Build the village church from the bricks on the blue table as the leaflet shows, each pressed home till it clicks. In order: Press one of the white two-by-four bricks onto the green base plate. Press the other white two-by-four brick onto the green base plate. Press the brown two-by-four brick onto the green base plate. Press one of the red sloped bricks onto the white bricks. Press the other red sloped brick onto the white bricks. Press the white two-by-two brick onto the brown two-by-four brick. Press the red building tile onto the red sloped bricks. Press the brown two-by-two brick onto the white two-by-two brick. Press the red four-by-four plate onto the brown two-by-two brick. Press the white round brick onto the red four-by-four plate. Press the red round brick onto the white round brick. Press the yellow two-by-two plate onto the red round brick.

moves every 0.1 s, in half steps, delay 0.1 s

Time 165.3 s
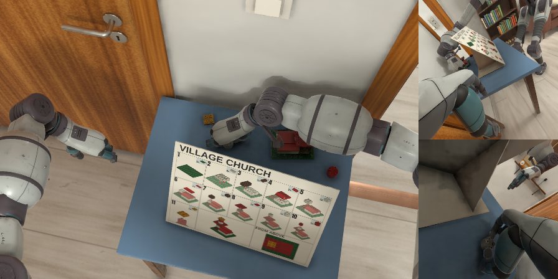C567 R504859400496599517402500478012t525534633i526579634m509554587e632790354 L410837377500600500401500512050t521490653i521394655m508446593e391758278

R502486499500502500500i504480491m500500496
R515468500500508500500t502517493m500500496
R532452499500520500500t502516493i503482491m500500496
R561446497500540500500t502515494i502483492m500500496
R591454496498558499500t502514495i503484493m500501497
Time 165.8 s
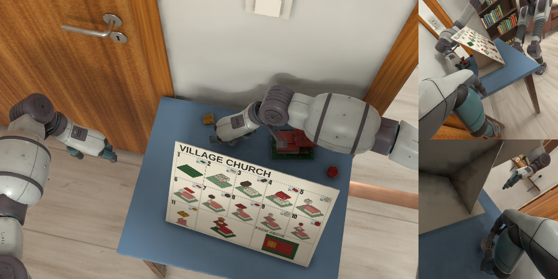C567 R511851399499598517400500493012t524534633i526579635m509554581e640785352 L410838377500600500401500512050t521490653i521394655m509446593e391758278

R607458496498568499500t502513494i503485493
R609460497500570500500m500502499e593470452
R607460498500572500500t501512495e585472452
R607460498500572500500i502486493e574476453
R607464496501570498500i502486494
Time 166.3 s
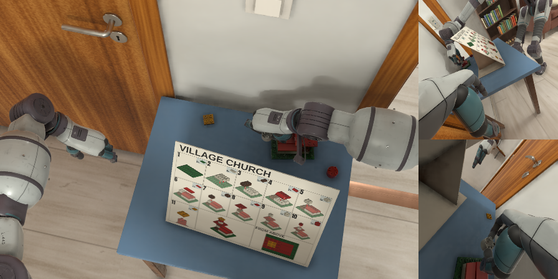C567 R539840399508599514415499553013t525534633i526579635m509556579e664778340 L410838377500600500401500512050t521490653i521394655m509446593e391758278

R605470498499568498500
R592486498499560498500
R573500499499550498500
R548512500499534498500t501511495
R527514502499520498500
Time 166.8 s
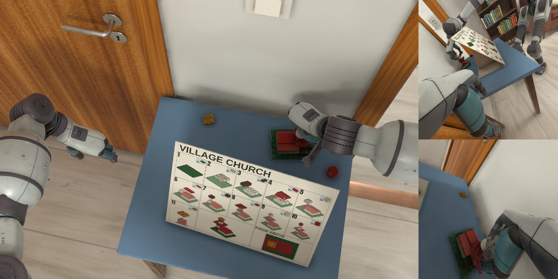C567 R561836398514599509450500587013t525534633i526579636m509556579e675777331 L410837377500600500401500512050t521490653i521394655m509446593e391758278

R513514500
R507510498501504498500
R502504499501502498500
Re497494503
hold
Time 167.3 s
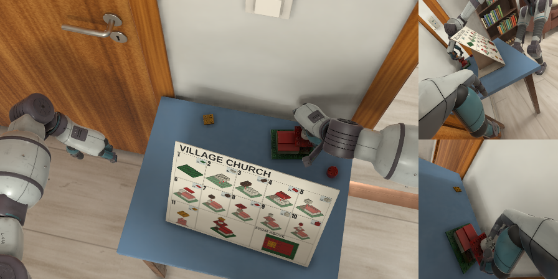C567 R563838398515598508454500589013t525534633i526579636m509556579e675777331 L410837377500600500401500512050t521490653i521394655m509446593e391758278

hold
hold
hold
R502504501504498499500
R504508501509498498500
R504510501
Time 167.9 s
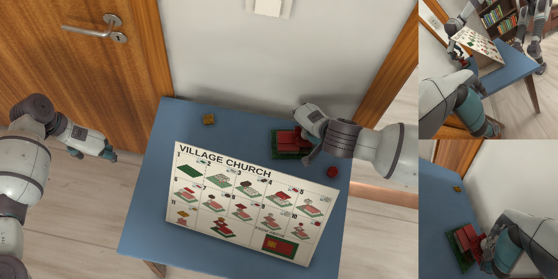C567 R563839398516598510453499588013t525534633i526579636m509556579e676777330 L410837377500600500401500512050t521490653i521394655m509446593e391758278

R502510501
hold
R500504500
R500502500
R500504500
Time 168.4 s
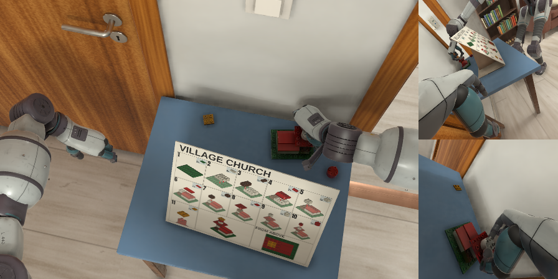C567 R563841398516598512453497588013t525534633i526579636m509556579e676778330 L410837377500600500401500512050t521490653i521394655m509446593e391758278

hold
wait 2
R500506500
R500512500502500501500
R502514501
R502518501
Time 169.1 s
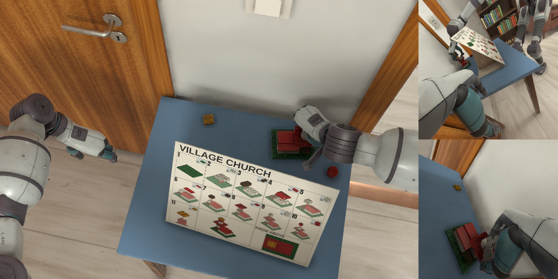C567 R563841398515598513453496588013t525534633i526579635m509556579e676778329 L410837377500600500401500512050t521490653i521394655m509446593e391758278

R502522501t500512496i503485493
R500522500i503484493
R502520501
R502518501t501514495i503483492
R502510501
R501504502
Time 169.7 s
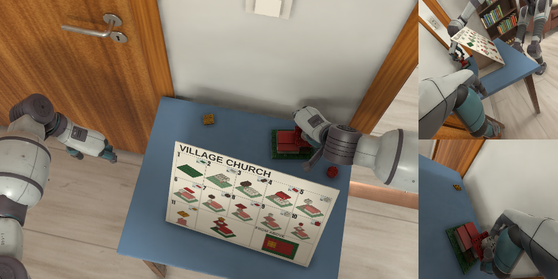C567 R563842398515598513453496588013t524534633i526579635m509556579e676779329 L410837377500600500401500512050t521490653i521394655m509446593e391758278

Rt501515494
R500504500
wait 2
Rt501513495i503484493
R500502500t500507497i501492497
R502500501t500499500i500499500
Ri500500499
R499500502t500499500i500500499
R500496500t500499500
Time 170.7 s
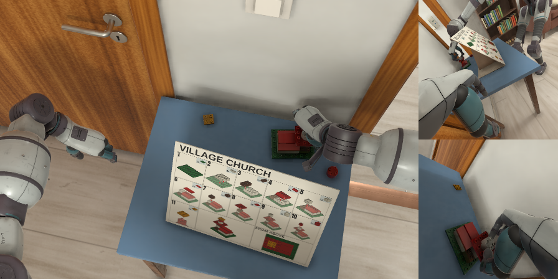C567 R563842399516598513453496588016t524533633i526581635m509556579e676778329 L410837377500600500401500512050t521490653i521394655m509446593e391758278

R500486500t500498500i500501500
R500462500t500494500i499505500m500500501
R504442495499496502500t500491500i499511500m500499506e509472497
R525448472494474505500i499509500m500498509e547460460
R549470446489450509500t500498500m500498509e580454419
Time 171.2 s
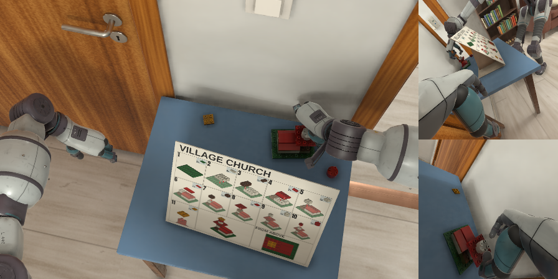C567 R565832396514598512447497585028t524524633i525591635m509555584e680773327 L410838377500600500401500512050t521490653i521394655m509446593e391758278

R562494433486438513500m500500507e587452403
R562510433484438512500i500499500m500500505e572458411
R556528437485442510500t500501500
R550552444483444508500m500500502
R541572454486454506500
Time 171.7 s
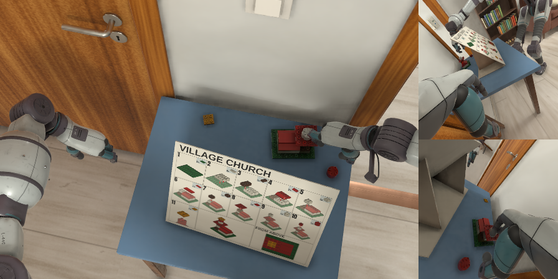C567 R579837379502600504411500546027t524525633i525591635m509554592e696765307 L410837377500600500401500512050t521490653i521394655m508446593e391758278

R524576474490474505500
R512566489493490502500
R503548497
R500528500
hold
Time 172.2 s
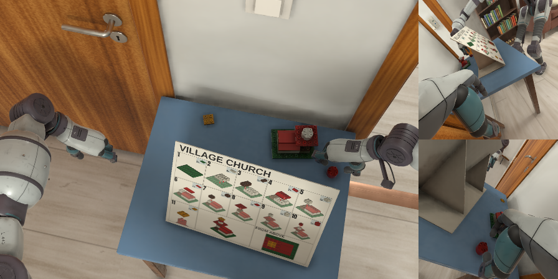C567 R583851376500600499406500535027t524525633i525591635m509554593e696768306 L410837377500600500401500512050t521490653i521394655m509446593e391758278

R501502498
hold
hold
hold
R499508498
R499518498
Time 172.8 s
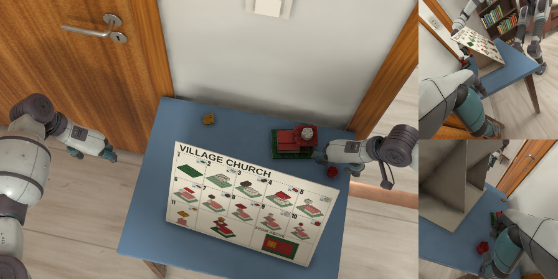C567 R583852375500600500406500535027t524525633i525591635m509554593e696768306 L410837377500600500401500512050t521490653i521394655m509446593e391758278

R501528498
R501530498
R500528500
R500522500
R500514500
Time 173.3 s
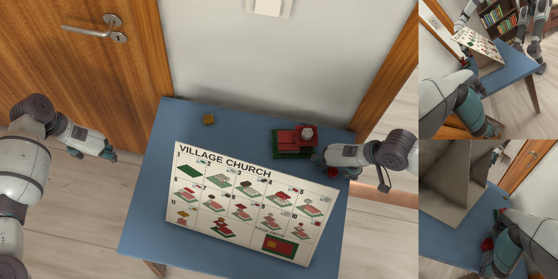C567 R583859375500600499406500535027t524525633i525591635m509554593e696770307 L410837377500600500401500512050t521490653i521394655m509446593e391758278

R500508500
hold
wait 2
Rt500504500i500497500
Rt500507500i501493500
Rt500510500i501490500
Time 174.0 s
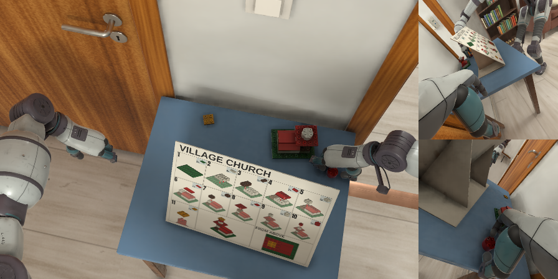C567 R583860375500600499406500535024t524527633i525589635m509554593e695771307 L410837377500600500401500512050t521490653i521394655m508446593e391758278

Rt500510500i501490500
Ri501495500
Rt500498499i500497499
Rt501505496i502490495m500500497
Rt502513493i504482491m500499496
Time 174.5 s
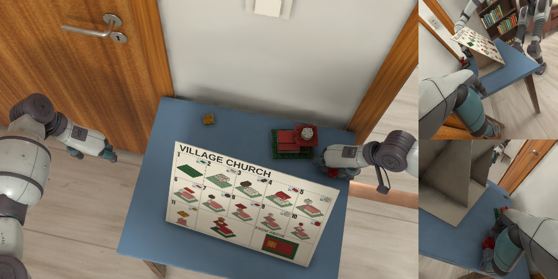C567 R583859375500600500406500535015t524533634i526581636m509554593e695771307 L410837377500600500401500512050t521490653i521394655m509446593e391758278

Rt502517493i503483491
Rt502520493i503480491m500500496
R500496500m500500496
R500492500t502520492m500500496
R500474500t502519492m500500496
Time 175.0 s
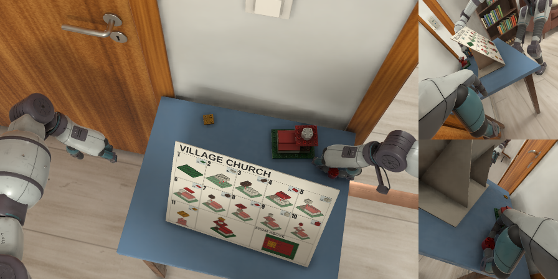C567 R583859375500600499406500535012t524534633i526579635m509554586e696770307 L410837377500600500401500512050t521490653i521394655m509446593e391758278

R500448500t502517493i504481491m500500496e506480493
R497420503t502516493i504482491m500500496e506476493
R488400511i503483492m500500497e502478501
R473402528500504500500t502515494m500501498e490486520
R453418553500510500500t502514494m500501498e471496548
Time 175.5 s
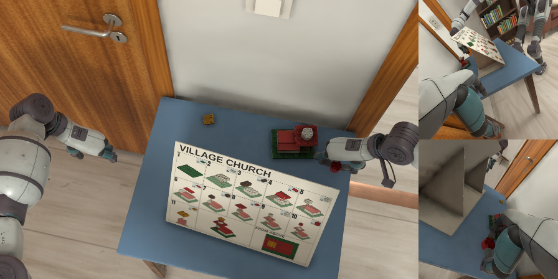C567 R581841376500600500407500536012t524534633i527580635m509554580e696766307 L410837377500600500401500512050t521490653i521394655m509446593e391758278

R437440571498514499500i503484493m500502498e454506570
R428456581498516499500t501514495e443512579
R434478574501516498500e443514573
R445502559502512499500e449510560
R463518539502508501500e469512535
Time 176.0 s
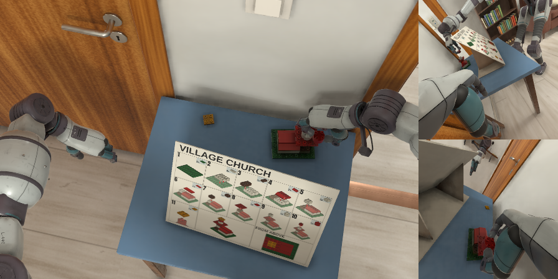C567 R565829394501600499412501547013t524534633i526580635m509556578e683768325 L410838377500600500401500512050t521490653i521394655m508446593e391758278

R484524518t502513495i503485493
R499522504
R502516501i502485493
Rt501513495
hold
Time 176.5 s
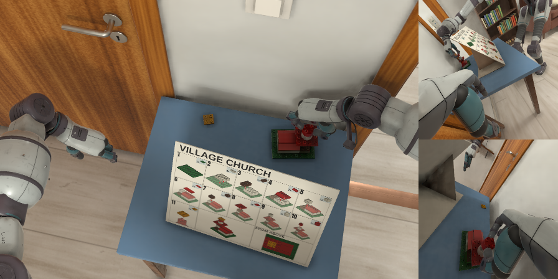C567 R562834398500600500413500549013t525534633i526580635m509556578e680770327 L410837377500600500401500512050t521490653i521394655m508446593e391758278

hold
hold
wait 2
R503506503502502501500
R507510504504502501500
R507510504
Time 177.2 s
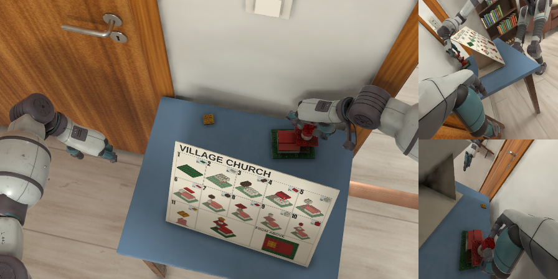C567 R562835398500600500413500550013t525534633i526580635m509556578e681770326 L410837377500600500401500512050t521490653i521394655m509446593e391758278

R504506501
R500506500
R500506500
hold
R500502500
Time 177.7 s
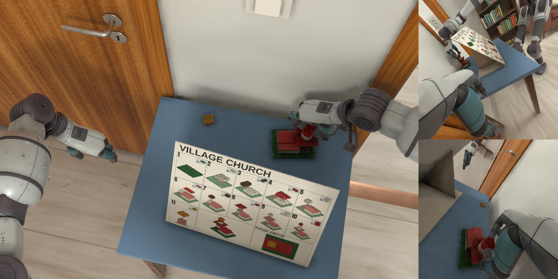C567 R563836399500600501413499550013t525534633i526580635m509556578e681771326 L410837377500600500401500512050t521490653i521394655m509446593e391758278

hold
hold
R500502500
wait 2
R500506500
R500512500
R500516500
R500518500
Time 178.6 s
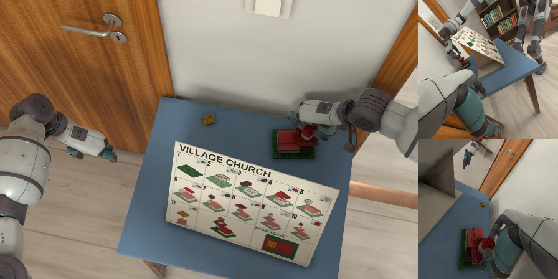C567 R563837399499600502413499550013t525534633i526580635m509556578e681771326 L410837377500600500401500512050t521490653i521394655m509446593e391758278

R500522500t501514495i503484492
R500520500
Ri503483492
Rt502516494i504481491
R500512500t502517494i504480491
R500504500t502518493
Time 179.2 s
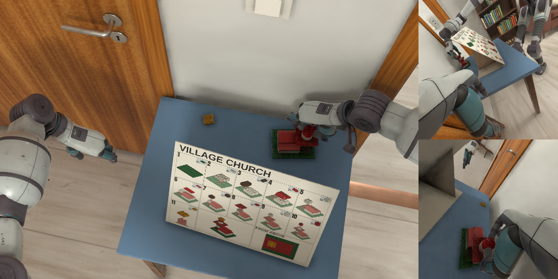C567 R563838399499600502413499550013t525534632i527580635m509556578e681771326 L410837377500600500401500512050t521490653i521394655m509446593e391758278

Rt501518493
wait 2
R500502500t501509497i501490496
Rt501500500i500499500
Rt500499500i500501500
R500500500t500499500
R499496502t500499500
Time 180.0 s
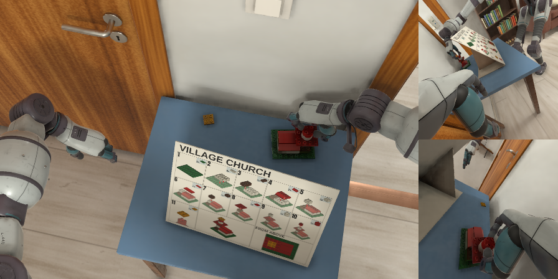C567 R563837399499600501413499550015t525533633i527582635m509556578e681771326 L410837377500600500401500512050t521490653i521394655m509446593e391758278

R499486502t500498500i500500499
R500460500t500495500i500504500m500500501
R496436501t499491500i498510500m500499506e504476501
R471432508503494497500i498508500m500499507
R439450515508484494500t499498500i498504500m500500507
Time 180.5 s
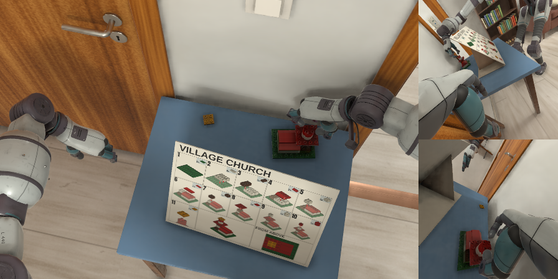C567 R562828399499600502413499550026t525526633i526588635m509555582e680768327 L410837377500600500401500512050t521490653i521394655m508446593e391758278

R412492524510476493500m500500507
R398530528512474493500t500502500m500500507e419518570
R392552529512472493500m500499505e411524570
R392552529514472494500m500499503e409526563
R394552527516472494500e406532556
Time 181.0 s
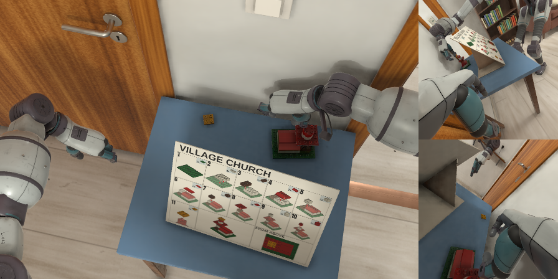C567 R538831406504599512404501530026t524526633i525590635m509554592e659772344 L410838377500600500401500512050t521490653i521394655m509446593e391758278

R394554527518472495500m500500501e408530550
R394558527518472497500e405530545
R394556527518472497500
R394552527517472499500
R396550526517474499500
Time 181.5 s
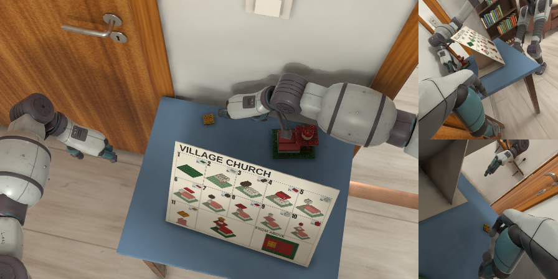C567 R511845414504596526400502505026t524526633i525590635m509554593e634780355 L410837377500600500401500512050t521490653i521394655m509446593e391758278

R407538527516476501500e414522523
R423528521515478500500
R445516515510486501500
R466510509506492502500
R486502506504496501500
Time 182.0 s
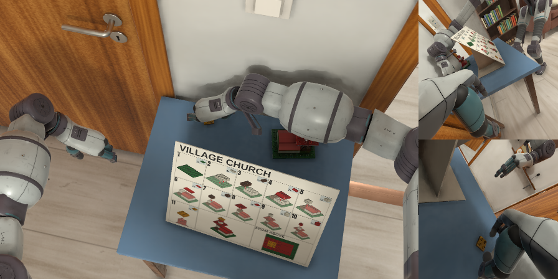C567 R490852419499593536401503487026t524526633i525590635m509554593e617785359 L410838377500600500401500512050t521490653i521394655m508446593e391758278

hold
hold
hold
hold
R502510501
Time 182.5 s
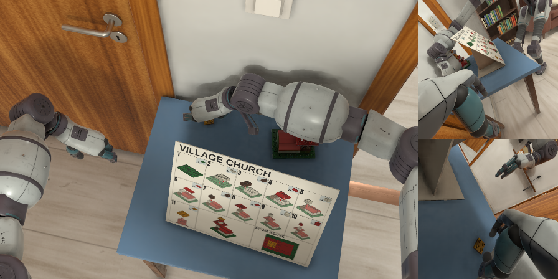C567 R489853420498593537401503486026t524526633i525590635m509554593e617785359 L410837377500600500401500512050t521490653i521394655m509446593e391758278

R504518501
R504526501
R502528501
R500526500
R500518500
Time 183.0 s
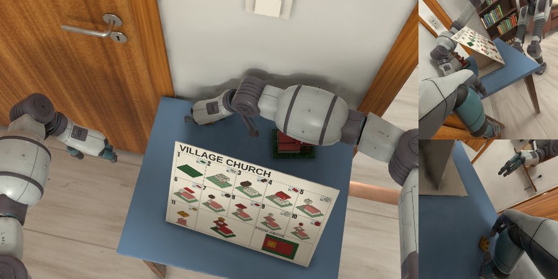C567 R490859420498593537401503486026t524526633i525590635m509554593e616788358 L410837377500600500401500512050t521490653i521394655m509446593e391758278

R500512500
R500508500
R500506500
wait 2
Rt500504500i500497500
Rt500507500i501493500
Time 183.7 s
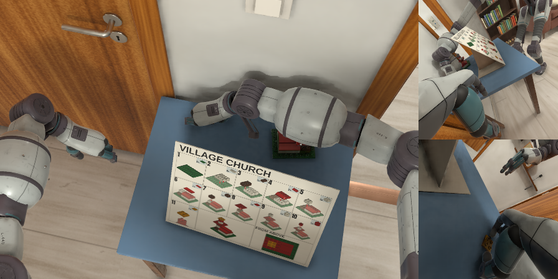C567 R490860420498593537401503486026t524526633i525590635m509554593e616789358 L410837377500600500401500512050t521490653i521394655m509446593e391758278

Rt500510500i501490500
Rt500510500i501489501
Ri501496501
Rt500498499i500498499
Rt501505496i502490495m500500497
